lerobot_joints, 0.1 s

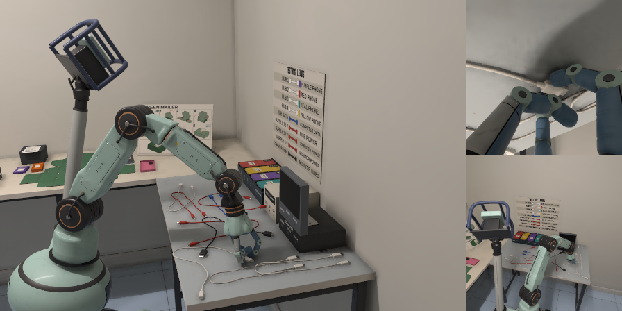R joints 28 18 97 -1 41 32, 475 -271 0, 13 -20 -97, 53 -82 24, 26, tips 0 28 102, 16 7 134, -17 7 134. Torso joints 74. Base. Camera 171 -1407 710, 22 93 -30, 97 -24 -2
{"j1.pos": 27.6, "j2.pos": 17.8, "j3.pos": 97.2, "j4.pos": -1.2, "j5.pos": 41.4, "j6.pos": 31.6, "grip.pos": 18, "thumb_x.pos": 0.0, "thumb_y.pos": 28.1, "thumb_z.pos": 102.0, "index_x.pos": 15.8, "index_y.pos": 6.8, "index_z.pos": 133.5, "middle_x.pos": -16.7, "middle_y.pos": 6.9, "middle_z.pos": 133.5, "t1.pos": 73.6, "forward.pos": 0.0, "left.pos": 0.0, "turn_left.pos": 0.0}

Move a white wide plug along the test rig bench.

{"j1.pos": 27.6, "j2.pos": 18.1, "j3.pos": 97.0, "j4.pos": -1.0, "j5.pos": 41.4, "j6.pos": 31.5, "grip.pos": 33, "thumb_x.pos": 0.0, "thumb_y.pos": 28.1, "thumb_z.pos": 100.0, "index_x.pos": 28.8, "index_y.pos": 17.8, "index_z.pos": 139.5, "middle_x.pos": -28.7, "middle_y.pos": 17.9, "middle_z.pos": 139.5, "t1.pos": 73.5, "forward.pos": -0.2, "left.pos": -0.1, "turn_left.pos": 0.0}
